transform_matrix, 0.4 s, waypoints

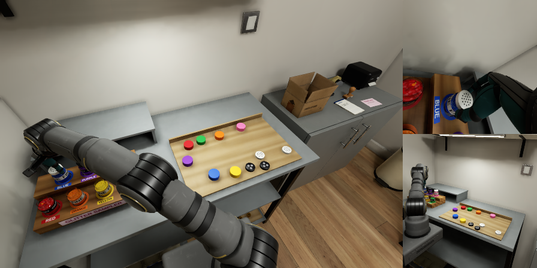R 517 442 978, 0 0 -100, 72 70 0, 29, tips 13 11 105, 13 67 106, 5 36 57. Base. Camera 15 129 1485, 65 -27 -71, -38 -93 0
matrix: -0.698 0.716 0.004 0.517 0.716 0.698 -0.003 0.442 -0.005 0.001 -1.000 0.978; gripper: 0.029; thumb: 0.013 0.011 0.105; index: 0.013 0.067 0.106; middle: 0.005 0.036 0.057
base: 0.000 0.000 0.000

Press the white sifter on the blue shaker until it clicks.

matrix: -0.698 0.716 0.004 0.517 0.716 0.698 -0.003 0.442 -0.005 0.001 -1.000 0.990; gripper: 0.031; thumb: 0.013 0.009 0.105; index: 0.013 0.069 0.106; middle: 0.005 0.036 0.062
